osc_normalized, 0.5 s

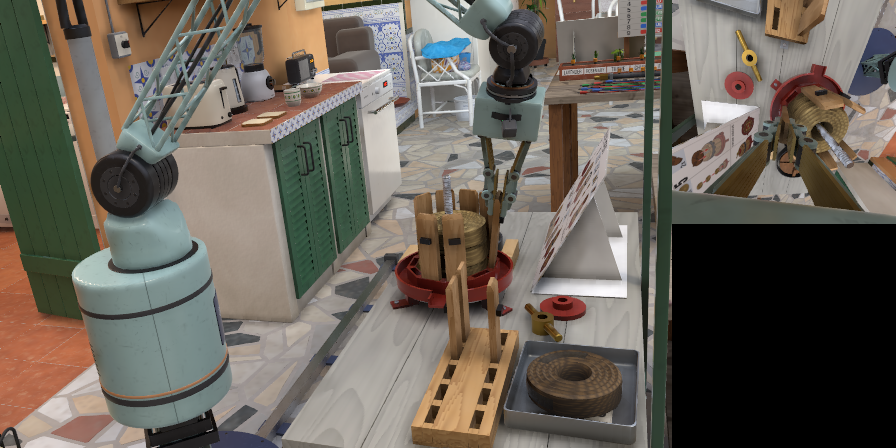R 705 -322 227, 0 27 -96, -77 61 17, 11. Base. Camera 13 -1497 690, 27 91 -33, 94 -32 -13

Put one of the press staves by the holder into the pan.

[-0.014, 0.097, -0.016, -0.207, 0.003, -0.027, 0.99, 0.000, 0.000, 0.000]
